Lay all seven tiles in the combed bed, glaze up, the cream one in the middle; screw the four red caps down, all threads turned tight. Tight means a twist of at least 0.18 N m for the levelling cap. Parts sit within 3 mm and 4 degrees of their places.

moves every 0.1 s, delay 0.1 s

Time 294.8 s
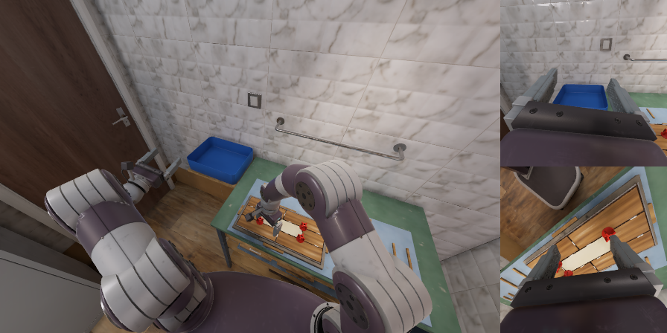C544 R516670334500600498436502577094e532557296 L416604376533493594593521469094e432558291

hold
hold
hold
hold
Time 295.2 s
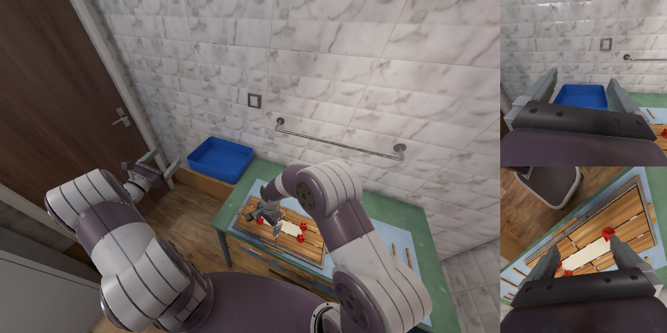C544 R516670334500600498436502577094e532557296 L416604376533493594593521469094e432558291

done
